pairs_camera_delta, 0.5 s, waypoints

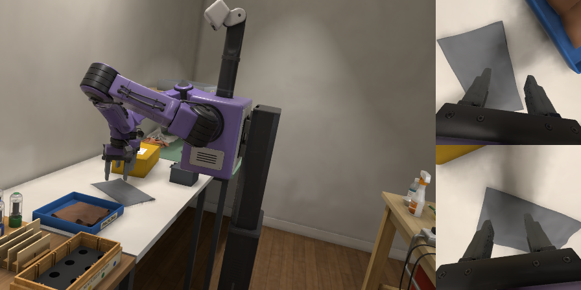R -394 89 1461, -17 96 21, 97 21 -14, 52. L -388 121 1316, -16 96 23, -90 -5 -44, 57. Base. Camera 554, 17 -96 -22

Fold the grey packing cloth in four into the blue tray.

R: position x=+29 y=+7 z=-8 rotation rx=-3.6 ry=+14.2 rz=+3.6 grip=+3 | L: position x=-14 y=-5 z=+13 rotation rx=-3.8 ry=+28.8 rz=+6.7 grip=+3 | base forward=+0 left=+0 turn_left=+0.0
